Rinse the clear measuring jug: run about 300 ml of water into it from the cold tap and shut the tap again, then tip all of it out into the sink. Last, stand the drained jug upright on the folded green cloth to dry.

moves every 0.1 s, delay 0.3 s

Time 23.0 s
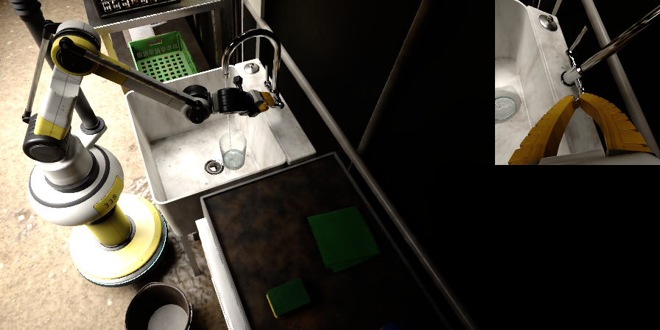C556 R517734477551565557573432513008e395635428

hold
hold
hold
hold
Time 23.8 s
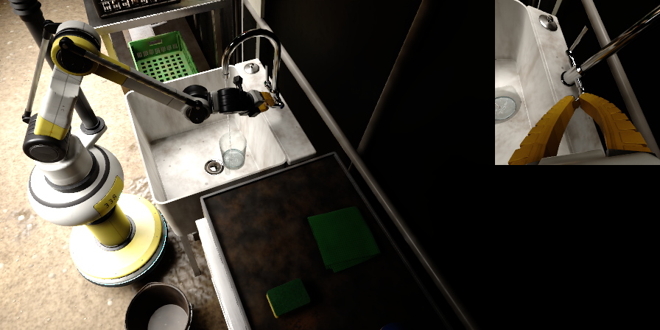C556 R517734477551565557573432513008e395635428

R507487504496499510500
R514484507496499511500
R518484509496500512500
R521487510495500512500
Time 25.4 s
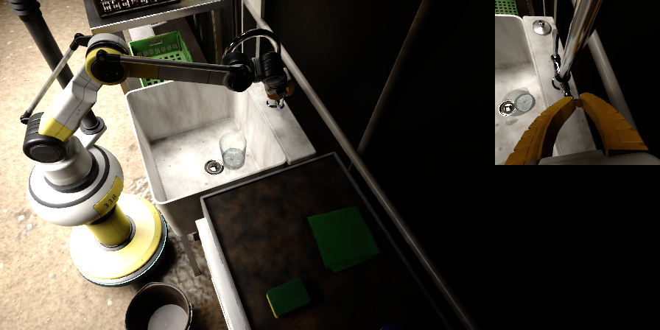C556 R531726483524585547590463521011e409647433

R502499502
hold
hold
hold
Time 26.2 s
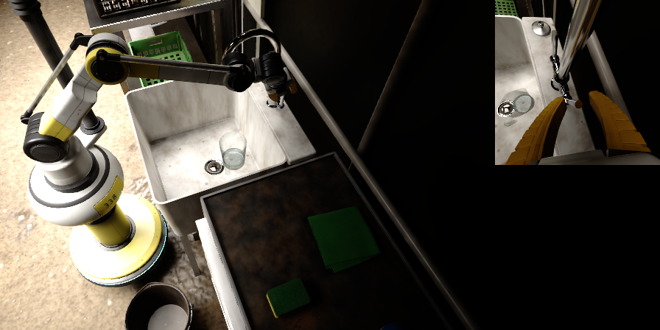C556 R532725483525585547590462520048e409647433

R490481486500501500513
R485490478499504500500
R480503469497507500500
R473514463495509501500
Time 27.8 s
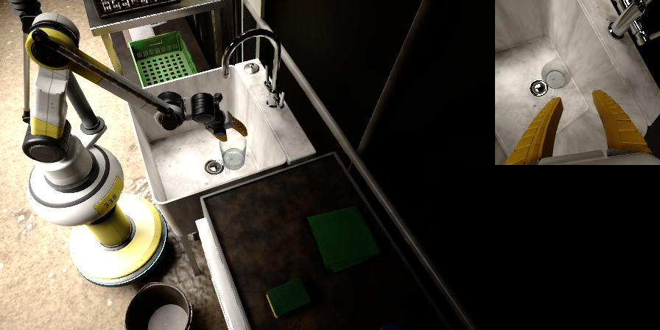C556 R484755457534589530593464501061e385629426

R481536537491519503500
R486531537491519503500
R489526535491518503500
R491521531492517503500
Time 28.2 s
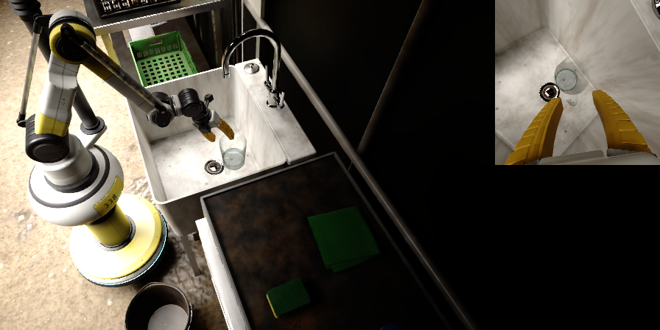C556 R473773470536592514593466485061e391633437

R494517526494514503500
R496513518496510502500
R497509513497507501500
R498505508498504501500
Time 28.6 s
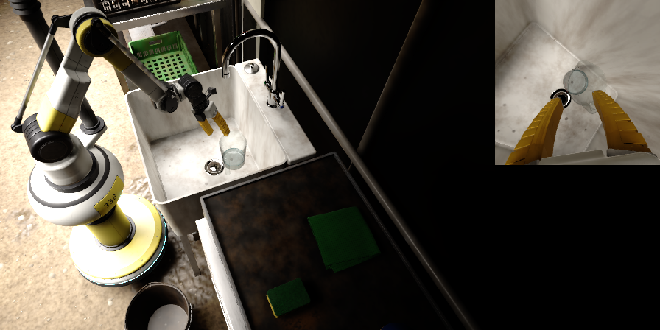C556 R468784485534594492587466465061e396643455

hold
hold
hold
R499492491501497500489
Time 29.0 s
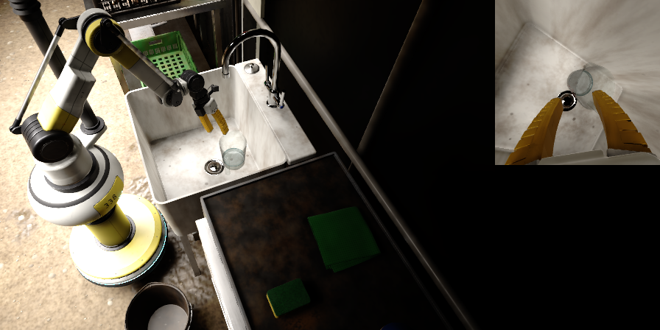C556 R467787490531594485584465459061e398648462

R498484481503494499500
R498476473505491499500
R499471469505489499500
R502463463506487498500
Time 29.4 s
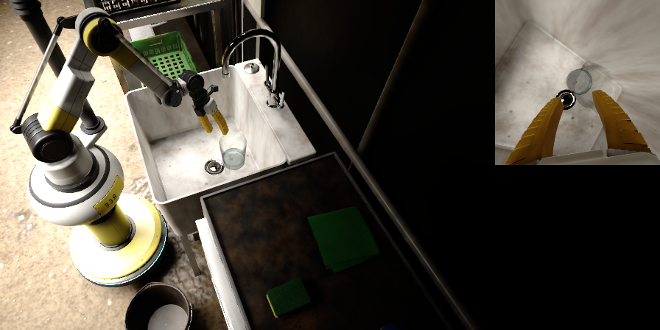C556 R467785487532594487586466461061e397647460

R506458461508485498500
R512455462508483498500
R518454465508483498500
R524454470508483497500
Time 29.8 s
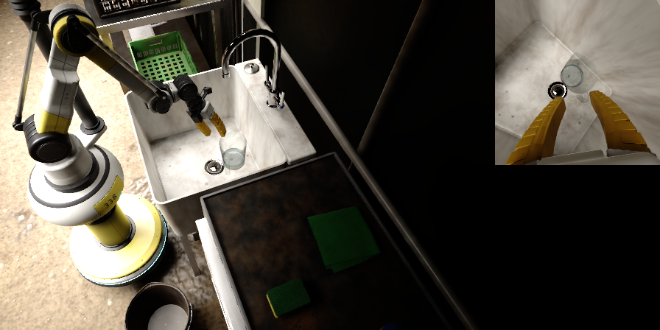C556 R467770473534594502591467474051e389634445

R529455474508483497500
R535454479508483497500
R539455485508484497500
R543457493507486498500
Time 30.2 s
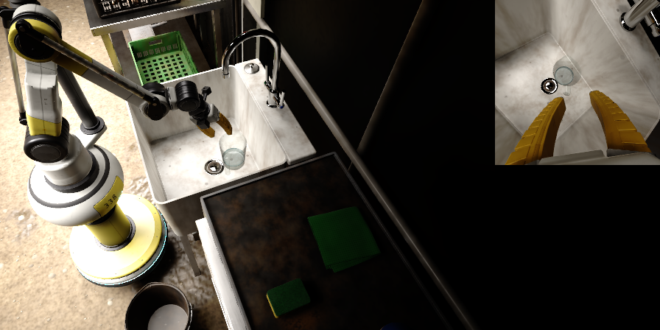C556 R475750458534591522594467494051e376625428

R547460502506487498500
R548466514505490498500
R549472524504493498500
R548479534503495499500
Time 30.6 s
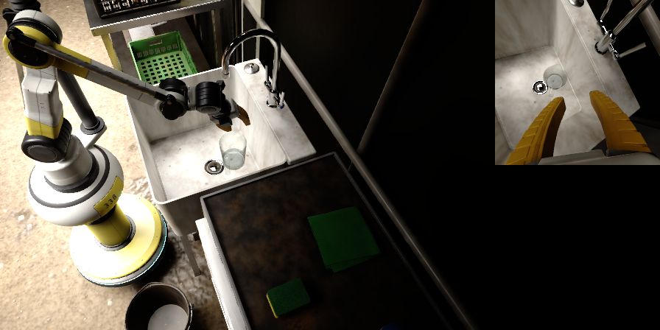C556 R492730452528587539593464512051e376625423

R546485539502498499500
R541491541
R535497537501500499500
R527505530
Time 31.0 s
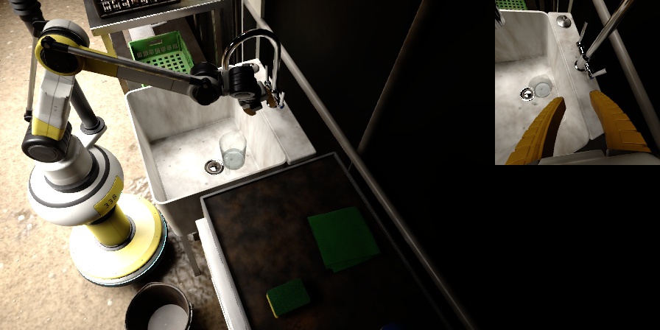C556 R513719463525585546591463520051e390631424

R520512525501500499500
R513516519
R508516513
R505513509
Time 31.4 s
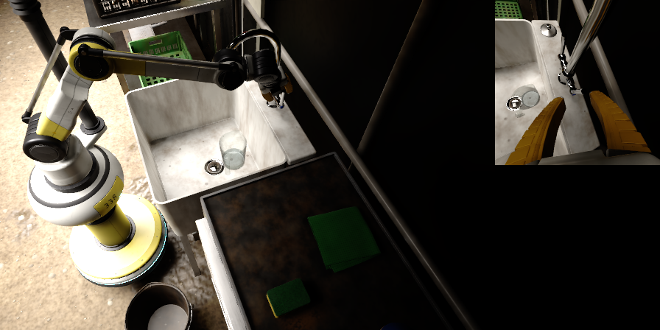C556 R527719477525585547590462520051e403640430

R503509506500500500460
R501505503500500500460
R500502501500500500460
hold
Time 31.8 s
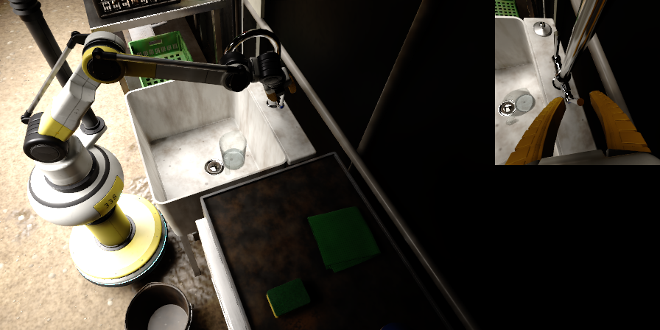C556 R530725482525584547590462520051e408645432

R500500500500500500460
R500500500500500500480
hold
hold
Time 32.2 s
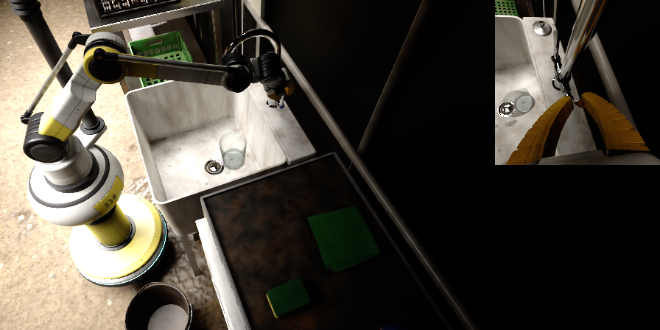C556 R531726483525584547590462520014e408646433

hold
hold
R496500498502500496500
R490501495503500493500
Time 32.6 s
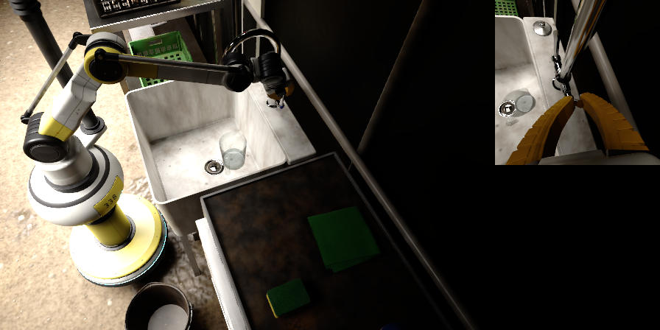C556 R531726483525585547590462520012e408646433

R483503492504500490500
R480507492505500489500
R479511492506500488500
R479514492506500488500
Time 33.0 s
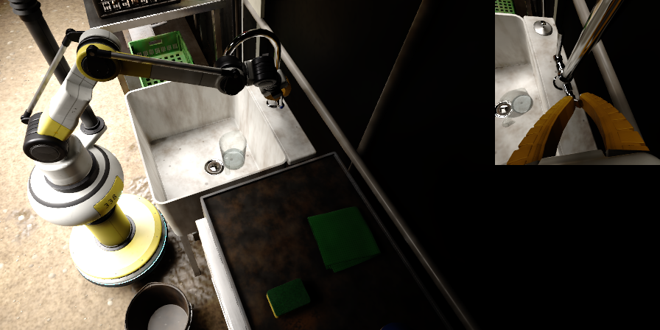C556 R528726482530582549588456519011e405643432

R482516493505500488500
R485516495504500490500
R490510497502499495500
hold
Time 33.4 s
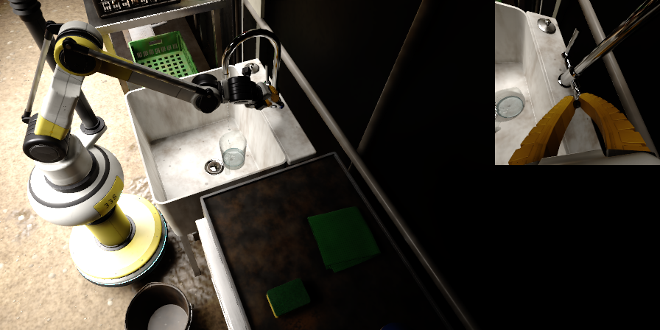C556 R520730478545570555578439514007e396636429

hold
hold
hold
hold
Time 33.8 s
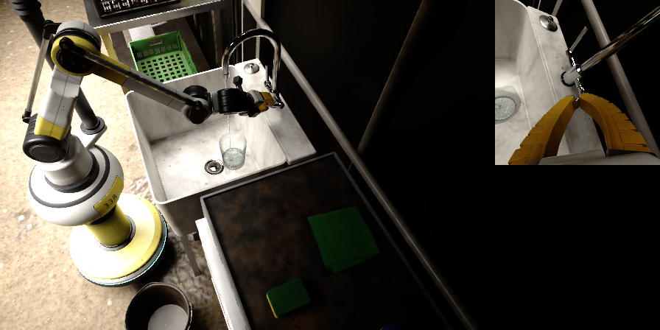C556 R517734477551565557572432513008e395635428

hold
R498500500499500502500
R502494502498500506500
R507487504497499509500
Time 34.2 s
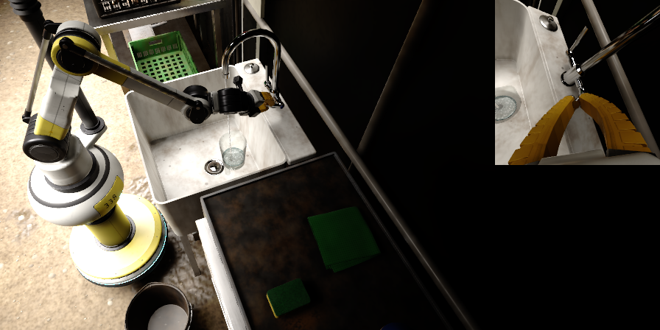C556 R517734477550565557573432513008e395635428

R514484507496499511500
R518484509495500512500
R521488510495500512500
R521492511496499511500
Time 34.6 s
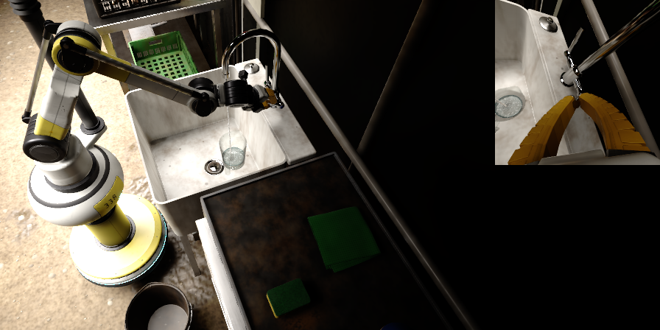C556 R520730478543572554579441515007e395635428

R520495510497499509500
R518498509498500506500
R514499507
R511499506
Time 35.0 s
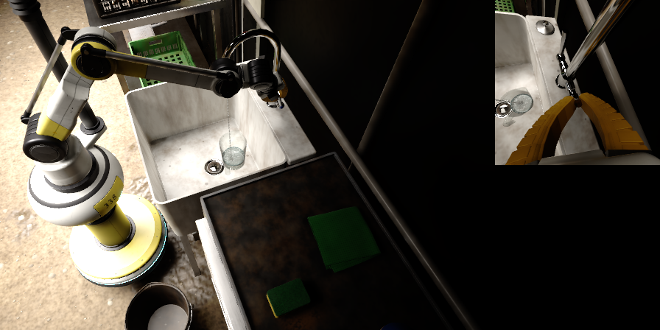C556 R527726481528583548589458520008e403641431

R507499504501500498500
hold
hold
hold
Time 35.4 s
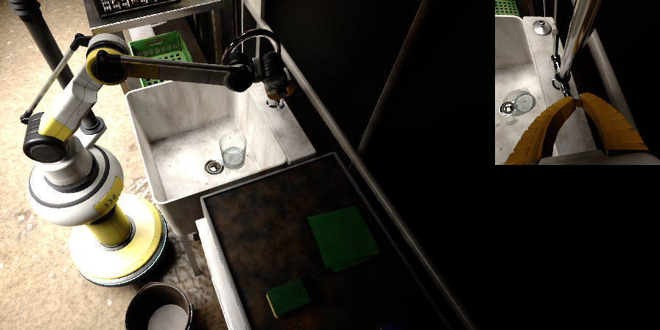C556 R531726483524585547591463521011e409647433

R503499503501500498521
R502499502501500498535
R501499502
hold
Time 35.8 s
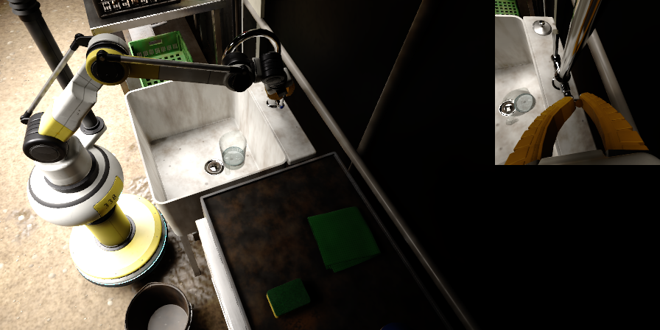C556 R531726483524585547591463521011e409647433

hold
R500499499
R498495497
R496490494
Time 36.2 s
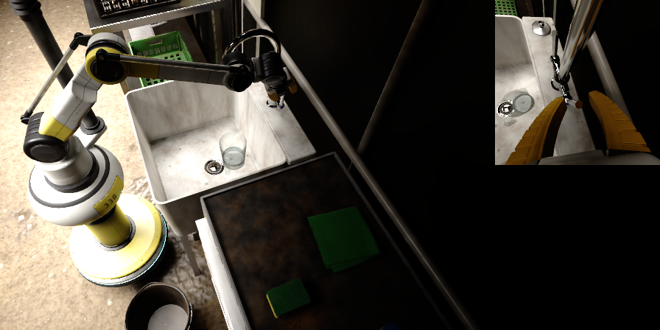C556 R531725483525585547590462520048e409647433

R493483490
R491481485500501500513
R485490477499504501500
R480503470497507501500
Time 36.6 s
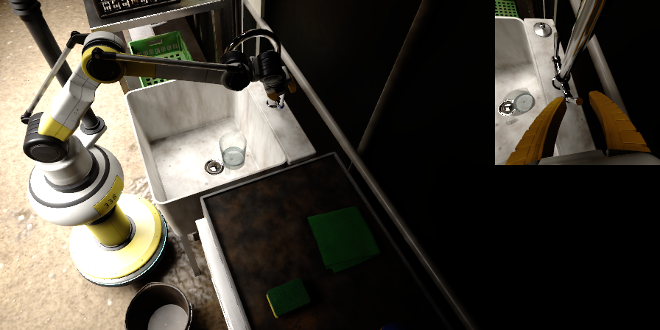C556 R530722481526584547590461520048e407645432

R473514464495509501500
R467521462495509501500
R463527466495509502500
R461531472496507502500
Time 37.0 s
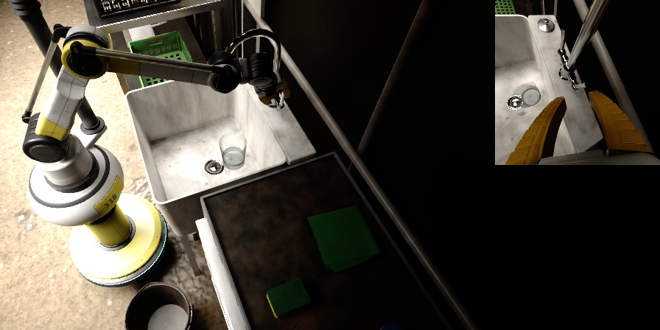C556 R523720470528586543592462514055e400638429

R460535481497505501500
R458538487498503501500
R460539496498501502500
R461541503
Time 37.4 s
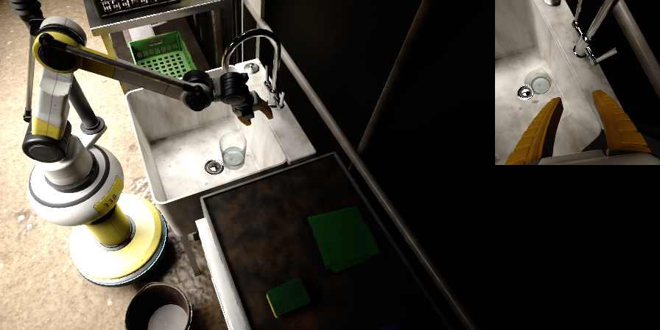C556 R506733456533588535593464505061e388630425

R462542510498502502500
R464542515497505502500
R468542522495509502500
R472540527493512503500
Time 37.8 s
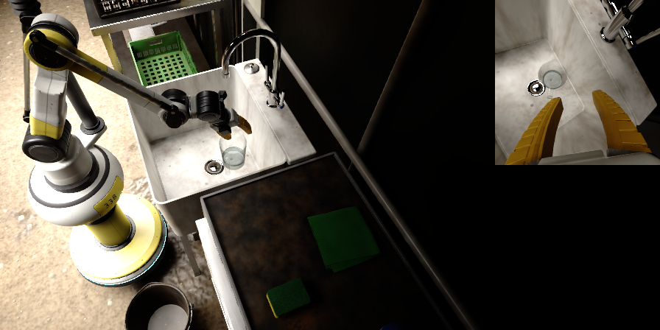C556 R488750456533589532593464503061e384628425

R476539534491516503500
R481536537491519503500
R485531537491520503500
R489526534491519504500
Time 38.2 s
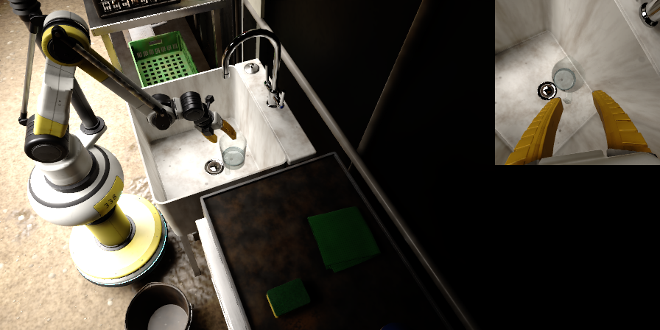C556 R475769466535591520594466491061e389632433

R492521530492516503500
R494517525494513502500
R496513519495511502500
R497509514497508502500
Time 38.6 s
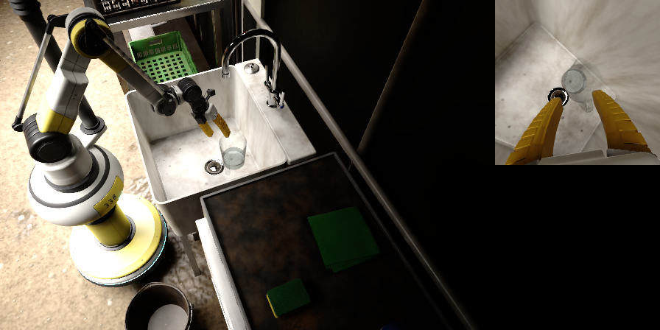C556 R469782482534594496589466469061e395641451

R498505508499504501500
hold
hold
hold
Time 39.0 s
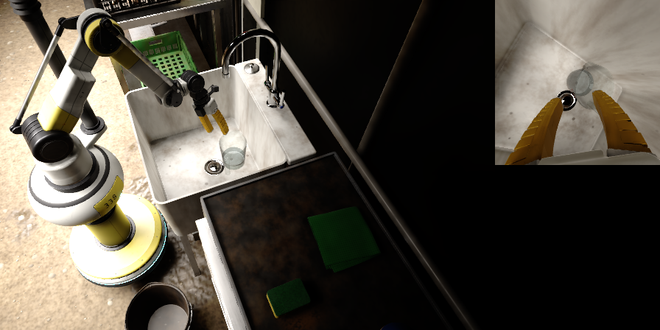C556 R467787489531594485584466459061e397648461

R501509499
R503520499
R504528499
R504532498
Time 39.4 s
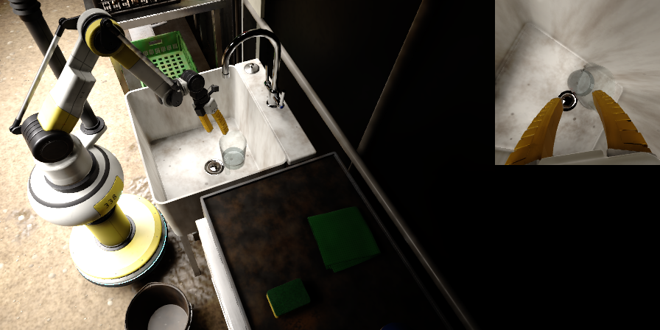C556 R467788490531594485584466458061e398648462

R505532497
R506532497
R505528498
R503523499
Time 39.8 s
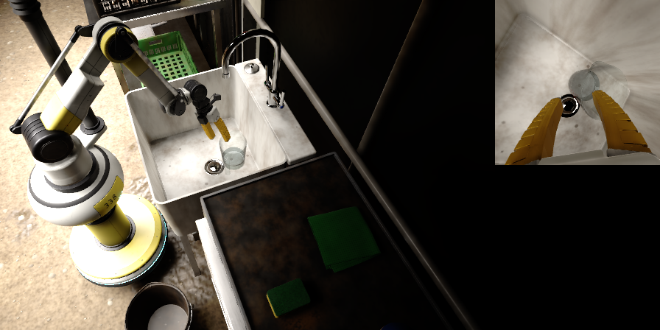C556 R469800489531594485584466458061e404657466

R502516499
R502511499
R501506499
hold
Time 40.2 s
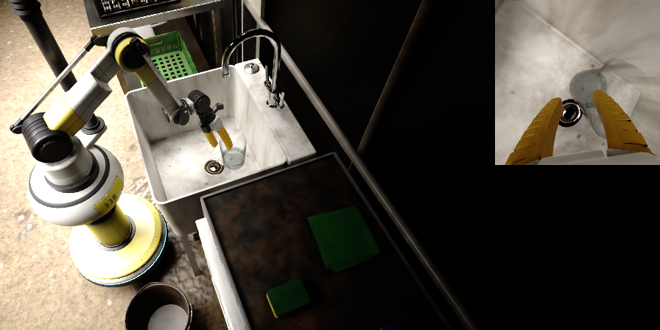C556 R471812488531594485584466458061e410667469

hold
R500499500499500500460
R500500500499500500460
R500500500500500500460
